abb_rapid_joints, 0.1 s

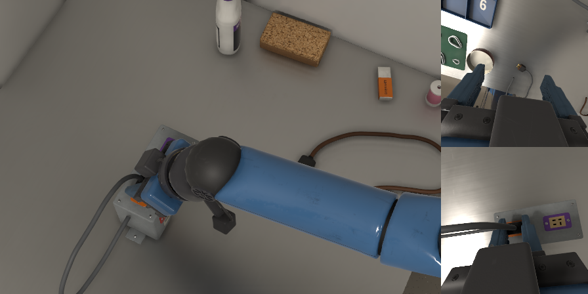R joints 8 22 57 -2 -45 3, 682 -305 108, 56 -10 -82, -17 -99 0, 25. L joints -26 33 72 0 -105 26, 572 -24 247, 0 0 -100, 0 -100 0, 94. Torso joints 845. Camera 428 58 1095, 15 -41 -90, -95 -30 -2
T_ROB_R: MoveAbsJ [7.9,22.4,57.1,-1.9,-44.5,2.8], vmax, fine, tool0;
T_ROB_R: g_MoveTo 24.8;
T_ROB_L: MoveAbsJ [-26.0,33.0,72.3,0.0,-105.2,26.0], vmax, fine, tool0;
T_ROB_L: g_MoveTo 94.0;
Set_torso [844.7];

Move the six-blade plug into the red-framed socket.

T_ROB_R: MoveAbsJ [8.0,21.7,60.7,-1.7,-46.9,2.6], vmax, fine, tool0;
T_ROB_R: g_MoveTo 0.2;
T_ROB_L: MoveAbsJ [-26.1,32.9,72.4,0.0,-105.3,26.0], vmax, fine, tool0;
